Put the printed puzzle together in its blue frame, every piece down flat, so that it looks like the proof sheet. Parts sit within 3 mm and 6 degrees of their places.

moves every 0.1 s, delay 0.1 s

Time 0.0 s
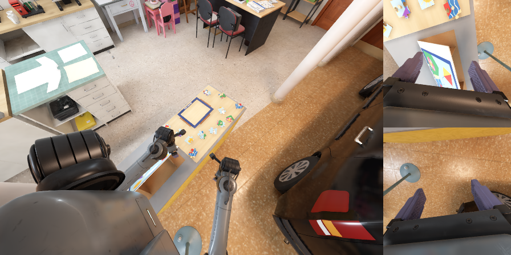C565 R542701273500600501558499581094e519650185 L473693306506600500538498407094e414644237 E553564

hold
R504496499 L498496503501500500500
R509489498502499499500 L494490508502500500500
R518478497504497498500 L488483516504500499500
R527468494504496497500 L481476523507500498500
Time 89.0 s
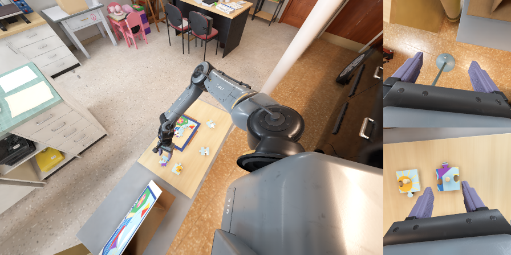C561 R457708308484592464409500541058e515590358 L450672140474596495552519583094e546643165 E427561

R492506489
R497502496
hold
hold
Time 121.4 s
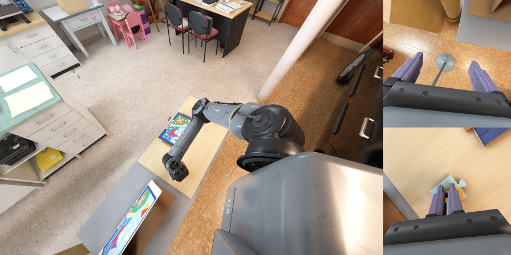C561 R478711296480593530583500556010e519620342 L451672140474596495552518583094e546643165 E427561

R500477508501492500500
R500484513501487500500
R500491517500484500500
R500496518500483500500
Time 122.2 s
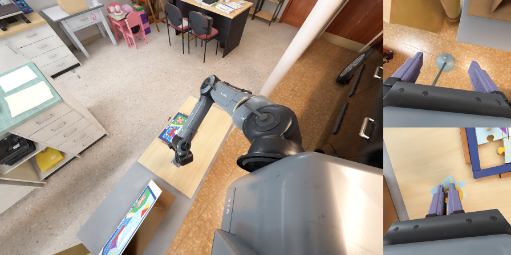C561 R478704309469593519550499587010e529600360 L451672140474596495552518583094e546643165 E427561

R500500518500482500500
R500500518500482501500
R501500518500481500500
R501500519500481500500
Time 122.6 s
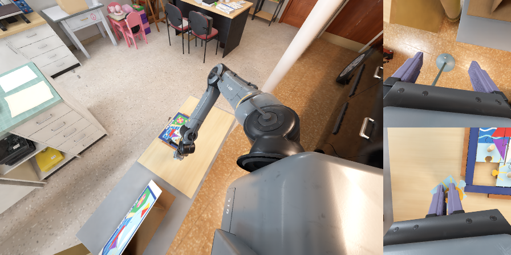C561 R478704317465593509524499597010e537592365 L451672140474596495552518583094e546643165 E427561

R501500519500482500500
R501500518500482500500
R501500518499481500500e511486505
R501500518499481500500
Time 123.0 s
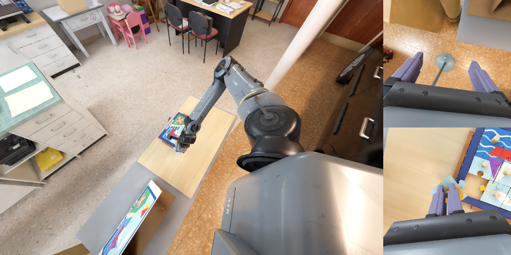C561 R479704325464593499496500600010e543586367 L451672140474596495552518583094e546643165 E427561

R501499518500482500500
R502500518500482500500
R501502518500482500500
R502504518500482500500
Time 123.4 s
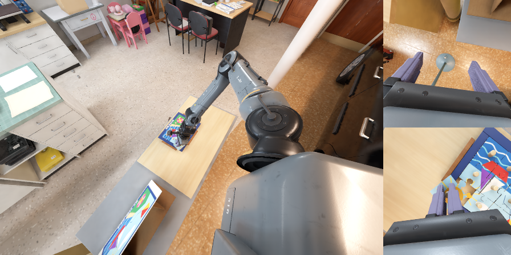C561 R479704333465593488468500595010e546582368 L451672140474596495552518583094e546643165 E427561

R502508515500484500500
R501513512500488500500
R501514507500492500500
R501511503
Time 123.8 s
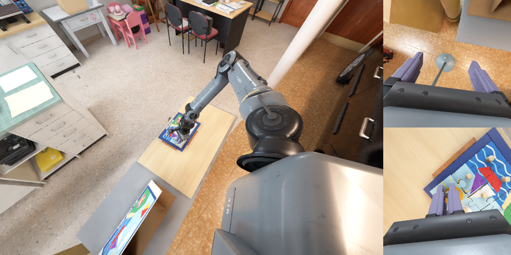C561 R480709338468593482451500587010e544583368 L451672140474596495552518583094e546643165 E427561

R500507501
R500503500
hold
hold
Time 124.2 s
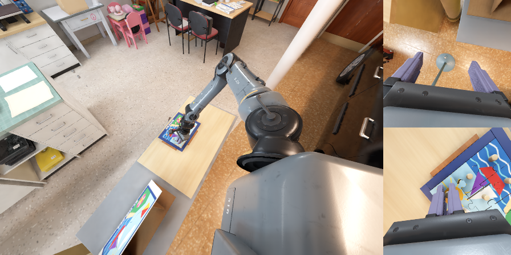C561 R480711338468593482450500587010e544584368 L451672140474596495552518583094e546643165 E427561

R500500500
R500502500500499500500
R500505499
R500506499
R500506500
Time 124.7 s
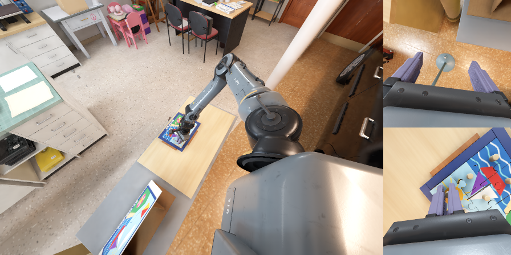C561 R480712338468593481450500586010e543585367 L451672140474596495552518583094e546643165 E427561

R500506500
R500506500
R500505500
hold
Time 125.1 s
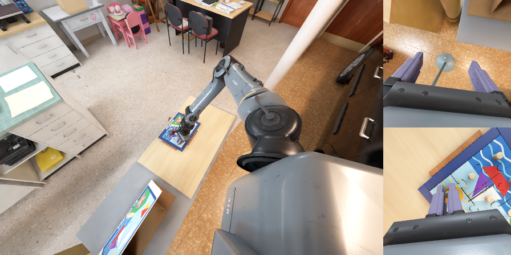C561 R480715338468593481450500586010e541587367 L451672140474596495552518583094e546643165 E427561

R500502500
hold
hold
R500502500501499500511
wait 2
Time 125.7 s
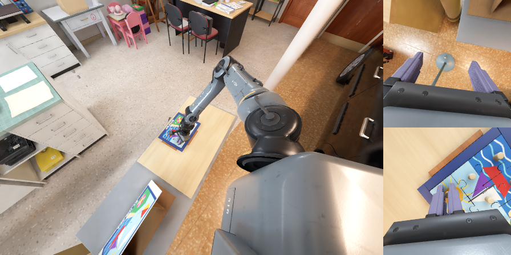C561 R480715338468593481449500586010e541587367 L451672140474596495552518583094e546643165 E427561

hold
hold
R500501500500500500500
R500496500500500500537
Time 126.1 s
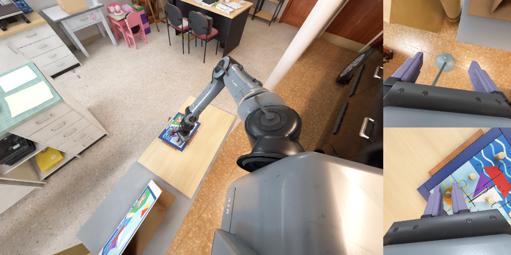C561 R480715338468593481449500586021e541587367 L451672140474596495552518583094e546643165 E427561

R500489500500501500500
R500479502500502500500
R502468506500503500500
R504461513499506500500
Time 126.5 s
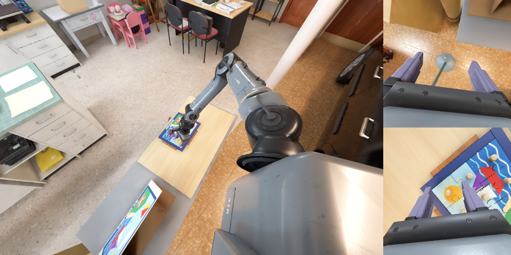C561 R480706339468593482451500587058e547582368 L451672140474596495552518583094e546643165 E427561

R506458520499510500500
R508456525500513500500
R509455527500514500500
R509456528500514500500
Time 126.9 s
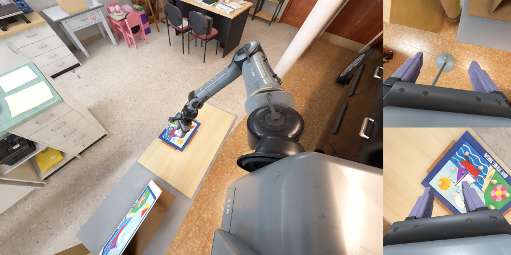C561 R484687349465593488468500595058e563572369 L451672140474596495552518583094e546643165 E427561

R508456528500515500500
R508457527500515500500
R508459526500513500500
R507466522499511500500e523496492
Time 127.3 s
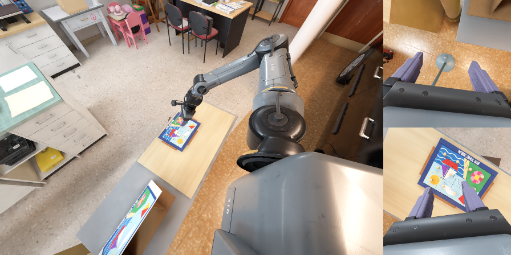C561 R488668361463593496489500599058e578566365 L451672140474596495552518583094e546643165 E427561

R504477515500508500500e514500494 Le500500500
R502488507500504499500
R500495503
hold
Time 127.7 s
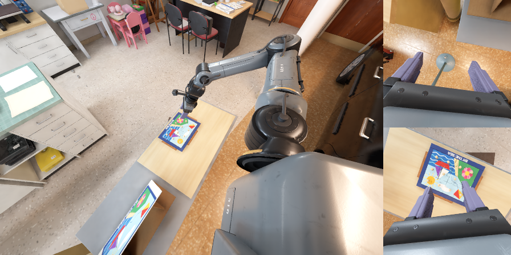C561 R489661366463593499497500600058e582565364 L451672140474596495552518583094e546643166 E427561

hold
hold
hold
hold
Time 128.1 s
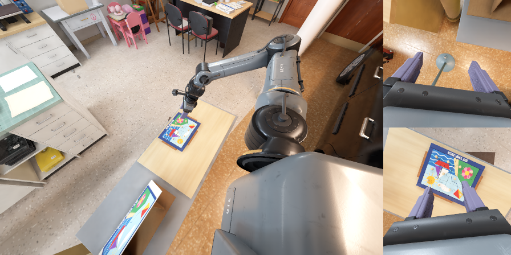C561 R489661366463593499497500600058e582565364 L451672140474596495552518583094e546643165 E427561

hold
hold
hold
hold
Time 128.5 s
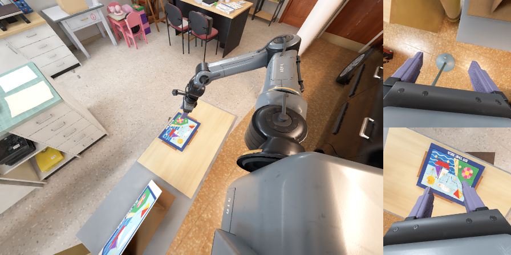C561 R489661366463593499497500600058e582565364 L451672140474596495552518583094e546643165 E427561

hold
hold
hold
hold
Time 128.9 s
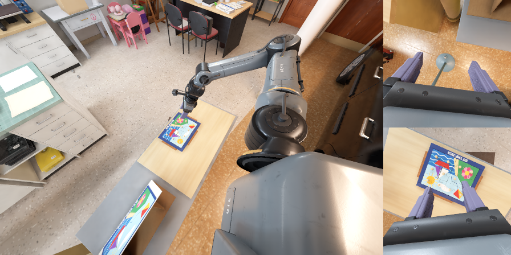C561 R489661366463593499497500600058e582565364 L451672140474596495552518583094e546643165 E427561

done
